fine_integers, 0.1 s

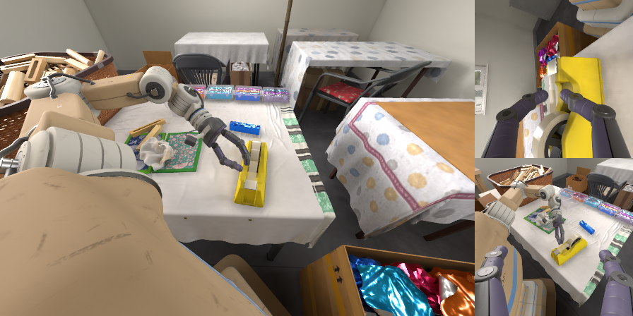R 282 16 385, -3 86 -51, 100 -2 -8, 126, tips 0 -74 146, 0 74 147. L 304 258 97, 10 -87 -47, -32 42 -85, 16, tips 0 17 147, 0 -16 147. Camera 103 60 419, 47 50 -73, 73 -69 0
28226,1572,38548,-16278,-15260,-8367,12610,0,-7437,14613,0,7362,14675,30400,25763,9659,5046,-25854,15696,1553,0,1657,14650,0,-1556,14695

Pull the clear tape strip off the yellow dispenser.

28190,1557,38562,-16262,-15262,-8384,12610,0,-7436,14613,0,7360,14675,30964,24864,8901,5074,-25887,15695,1583,0,1655,14655,0,-1610,14644
